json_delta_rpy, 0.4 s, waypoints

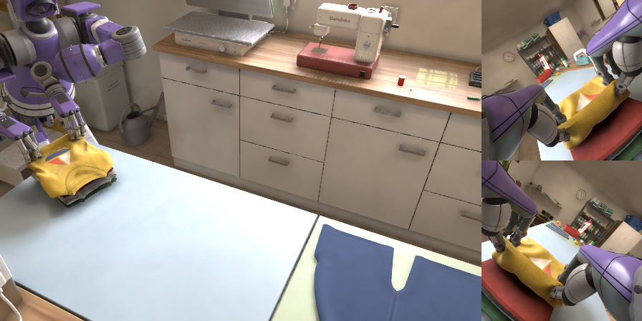R 466 -247 114, 31 11 -95, 91 26 33, 1, tips 21 34 125, 22 52 126, 8 49 125, -13 47 122. L 450 -116 114, 32 -3 -95, -94 4 -33, 3, tips 13 -33 125, 21 -50 125, 5 -52 127, -13 -49 123. Base. Camera 1596 -506 850, -56 56 -61, 71 70 0

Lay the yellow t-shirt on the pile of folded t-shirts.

{"right": {"position": {"x": -19.2, "y": -2.0, "z": -19.2}, "rotation": {"roll": 0.3, "pitch": -1.4, "yaw": 0.0}, "grip": 0.00, "thumb": {"thumb_x": -0.9, "thumb_y": 41.5, "thumb_z": -21.1}, "index": {"index_x": -3.1, "index_y": -26.3, "index_z": -13.4}, "middle": {"middle_x": -3.5, "middle_y": -10.5, "middle_z": -6.1}, "ring": {"ring_x": 0.1, "ring_y": 0.6, "ring_z": -0.2}}, "left": {"position": {"x": -20.1, "y": -2.7, "z": -18.1}, "rotation": {"roll": -0.1, "pitch": -1.2, "yaw": -0.1}, "grip": 0.00, "thumb": {"thumb_x": 7.7, "thumb_y": -41.4, "thumb_z": -21.1}, "index": {"index_x": -3.0, "index_y": 24.4, "index_z": -12.8}, "middle": {"middle_x": 0.2, "middle_y": 15.8, "middle_z": -8.3}, "ring": {"ring_x": 0.5, "ring_y": 2.1, "ring_z": -1.1}}, "base": {"forward": 0.0, "left": -0.1, "turn_left": 0.0}}
